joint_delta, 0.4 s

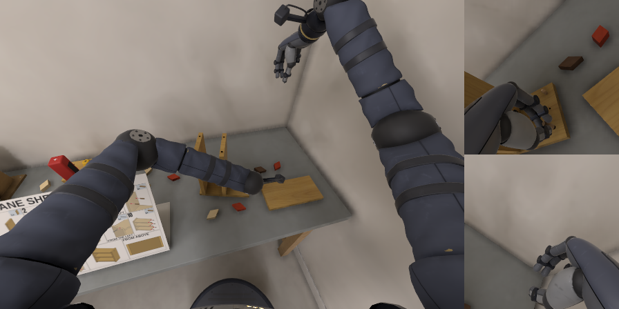R joints 87 22 -46 66 54 -92 16, 697 -169 444, 0 0 -100, 97 25 0, 21, tips 15 29 125, 24 64 125, 6 65 126, -10 40 66, -22 39 60. L joints 81 2 -118 89 42 -74 114, 510 -58 55, 0 0 -100, -99 -13 0, 0, tips 15 -39 125, 24 -55 125, 6 -53 125, -10 -40 63, -22 -39 57. Torso joints 778. Base. Head 0 47. Camera 130 -1 669, 68 0 -73, 0 -100 0

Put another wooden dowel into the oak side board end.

R498500500501500501500501t500500500i500500500m500500500r500500500l500500500 L489504504495490501494500t501498499i500502500m500500499r500500500l500500500 T502 B500500500
